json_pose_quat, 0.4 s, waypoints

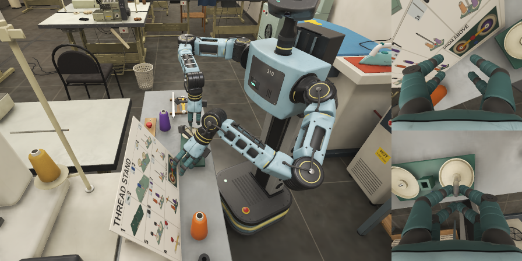R 379 -114 95, 0 0 -100, -49 -87 0, 6, tips 19 -12 130, 19 10 131, -19 5 130, -19 -5 130. L 542 140 131, 47 -9 -88, -79 -49 -37, 46, tips 19 31 131, 19 -31 131, -19 -31 131, -19 31 131. Base. Camera 725 631 754, -32 -68 -66, -91 42 1
{"right": {"position": [0.379, -0.114, 0.095], "rotation": [0.001, -0.968, 0.253, 0.001], "gripper": 0.006, "thumb": [0.019, -0.012, 0.130], "index": [0.019, 0.010, 0.131], "middle": [-0.019, 0.005, 0.130], "ring": [-0.019, -0.005, 0.130]}, "left": {"position": [0.542, 0.140, 0.131], "rotation": [0.081, -0.832, 0.498, -0.231], "gripper": 0.046, "thumb": [0.019, 0.031, 0.131], "index": [0.019, -0.031, 0.131], "middle": [-0.019, -0.031, 0.131], "ring": [-0.019, 0.031, 0.131]}, "base": [0.000, 0.000, 0.000]}

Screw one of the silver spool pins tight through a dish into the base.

{"right": {"position": [0.385, -0.107, 0.095], "rotation": [0.001, -0.897, 0.442, 0.003], "gripper": 0.000, "thumb": [0.019, 0.013, 0.115], "index": [0.019, -0.029, 0.100], "middle": [-0.019, -0.030, 0.102], "ring": [-0.019, 0.030, 0.100]}, "left": {"rotation": [0.078, -0.829, 0.503, -0.229]}}
